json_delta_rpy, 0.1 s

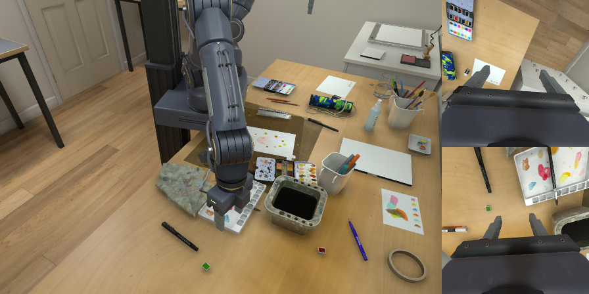R 257 -634 854, 0 0 -100, 46 89 0, 60. L 396 577 1063, 0 0 -100, 0 100 0, 110. Base. Camera 342 -1070 1438, -19 75 -63, 97 25 1

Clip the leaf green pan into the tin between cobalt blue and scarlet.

{"right": {"position": {"x": -1.7, "y": -3.7, "z": -2.8}}}
